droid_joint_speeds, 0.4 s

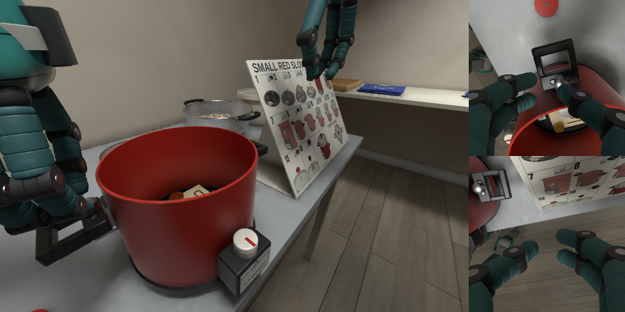R joints 88 70 -60 101 98 -99 121, 465 -251 254, -1 -1 -100, 37 -93 0, 18, tips 0 -17 145, 12 17 146, -12 18 146. L joints 105 52 -89 122 -84 73 98, 357 78 166, 0 -1 -100, 99 14 0, 20, tips 0 19 146, 12 -18 147, -12 -18 147. Torso joints 474. Base. Head -17 29. Camera 195 -27 273, 84 -25 -48, -29 -96 0

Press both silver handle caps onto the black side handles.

[0.06, -0.53, -0.19, -0.16, -0.20, 0.15, 0.20, 0.84, 0.000, 0.000, 0.000, 0.000, 0.000, 0.000, 0.000, 0.000, 0.000, 0.01, -0.03, -0.01, -0.02, 0.01, 0.03, 0.04, 0.85, 0.000, 0.000, 0.000, 0.000, 0.000, 0.000, 0.000, 0.000, 0.000, -0.001, 0.000, 0.000, 0.000, 0.00, 0.00]
